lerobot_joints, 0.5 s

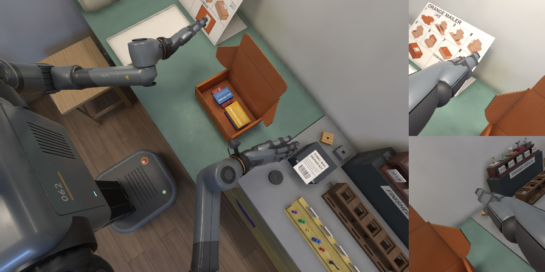R joints 11 55 -43 120 -19 -56 149, 592 -176 974, 68 53 -51, 62 -78 1, 29, tips 60 103 74, 33 142 97, 6 153 102, -22 144 97. L joints 1 32 -26 117 -15 -49 119, 606 180 973, 65 -57 -50, -67 -75 0, 28, tips 62 -101 75, 33 -142 97, 6 -148 106, -22 -142 99. Torso joints 680. Base. Camera 317 -180 1595, 18 16 -97, 82 -56 6
{"right_j1.pos": 11.3, "right_j2.pos": 54.9, "right_j3.pos": -43.3, "right_j4.pos": 120.2, "right_j5.pos": -19.0, "right_j6.pos": -56.3, "right_j7.pos": 149.4, "right_grip.pos": 30, "right_thumb_x.pos": 59.7, "right_thumb_y.pos": 102.5, "right_thumb_z.pos": 74.2, "right_index_x.pos": 33.3, "right_index_y.pos": 142.4, "right_index_z.pos": 96.9, "right_middle_x.pos": 5.6, "right_middle_y.pos": 152.9, "right_middle_z.pos": 101.6, "right_ring_x.pos": -21.9, "right_ring_y.pos": 144.1, "right_ring_z.pos": 97.0, "left_j1.pos": 1.0, "left_j2.pos": 31.7, "left_j3.pos": -25.6, "left_j4.pos": 117.2, "left_j5.pos": -14.8, "left_j6.pos": -49.1, "left_j7.pos": 118.8, "left_grip.pos": 29, "left_thumb_x.pos": 61.9, "left_thumb_y.pos": -100.8, "left_thumb_z.pos": 75.1, "left_index_x.pos": 33.3, "left_index_y.pos": -142.4, "left_index_z.pos": 97.1, "left_middle_x.pos": 5.6, "left_middle_y.pos": -148.4, "left_middle_z.pos": 106.4, "left_ring_x.pos": -21.7, "left_ring_y.pos": -142.4, "left_ring_z.pos": 98.9, "t1.pos": 680.3, "forward.pos": 0.0, "left.pos": 0.0, "turn_left.pos": 0.0}

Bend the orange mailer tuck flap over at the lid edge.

{"right_j1.pos": 15.5, "right_j2.pos": 59.5, "right_j3.pos": -44.1, "right_j4.pos": 123.4, "right_j5.pos": -9.8, "right_j6.pos": -55.5, "right_j7.pos": 141.0, "right_grip.pos": 29, "right_thumb_x.pos": 58.3, "right_thumb_y.pos": 103.3, "right_thumb_z.pos": 74.1, "right_index_x.pos": 33.3, "right_index_y.pos": 142.0, "right_index_z.pos": 97.1, "right_middle_x.pos": 5.6, "right_middle_y.pos": 153.1, "right_middle_z.pos": 101.4, "right_ring_x.pos": -22.1, "right_ring_y.pos": 143.2, "right_ring_z.pos": 97.8, "left_j1.pos": -1.8, "left_j2.pos": 39.8, "left_j3.pos": -25.8, "left_j4.pos": 121.1, "left_j5.pos": -7.6, "left_j6.pos": -43.3, "left_j7.pos": 112.9, "left_grip.pos": 30, "left_thumb_x.pos": 58.7, "left_thumb_y.pos": -102.9, "left_thumb_z.pos": 73.3, "left_index_x.pos": 33.5, "left_index_y.pos": -143.0, "left_index_z.pos": 96.4, "left_middle_x.pos": 5.6, "left_middle_y.pos": -152.3, "left_middle_z.pos": 101.8, "left_ring_x.pos": -22.3, "left_ring_y.pos": -143.8, "left_ring_z.pos": 96.9, "t1.pos": 680.3, "forward.pos": -0.1, "left.pos": 0.0, "turn_left.pos": 0.0}
